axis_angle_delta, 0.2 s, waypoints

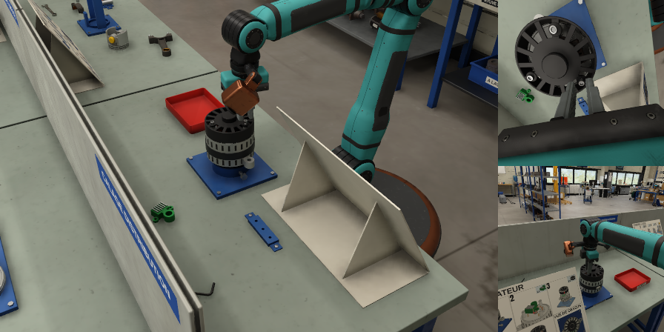R 455 116 200, 0 0 -100, -100 -2 0, 18. Base. Camera 765 1186 894, -23 -76 -61, -96 29 -1

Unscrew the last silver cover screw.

position: 1.6 -0.5 1.2; rotation: 0.00 0.00 -1.00 29.0
base: 0.0 0.0 0.0
